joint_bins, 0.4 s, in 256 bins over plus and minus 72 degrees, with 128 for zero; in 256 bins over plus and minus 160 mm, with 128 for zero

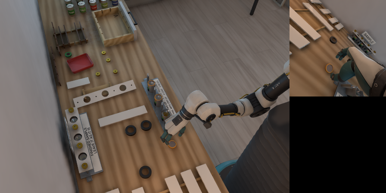R joints 7 10 110 15 -78 -5, 474 -256 70, 2 0 -100, 99 17 2, 58, tips 15 10 124, 24 83 125, 6 84 125, -10 41 66, -21 39 60. Torso joints 407. Base. Camera 797 242 1158, -21 -56 -80, -94 35 0

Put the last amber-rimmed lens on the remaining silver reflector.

127 127 126 127 131 127 156 128 128 128 128 128 128 128 128 128 128 128 128 128 128 128 128 128 128 128
